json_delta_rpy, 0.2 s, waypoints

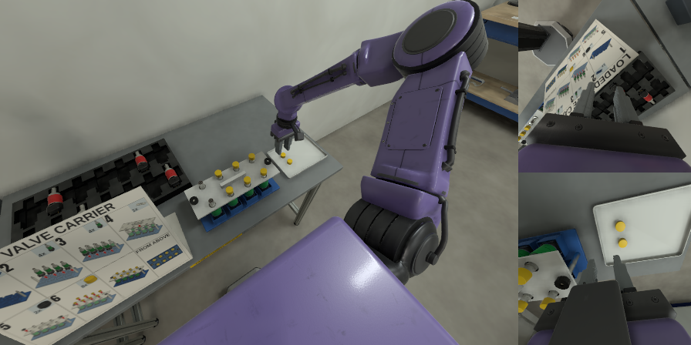R 466 -381 120, -5 3 -100, 0 -100 -3, 33. L 461 420 330, 0 0 -100, 83 56 0, 36. Base. Head -33 56. Camera 110 -39 668, 47 -30 -83, -54 -84 0

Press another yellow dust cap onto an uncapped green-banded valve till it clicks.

{"right": {"position": {"x": -7.4, "y": -41.7, "z": -51.1}, "rotation": {"roll": -1.4, "pitch": -2.6, "yaw": -9.0}}, "left": {"position": {"x": 0.2, "y": 0.3, "z": -0.2}}}
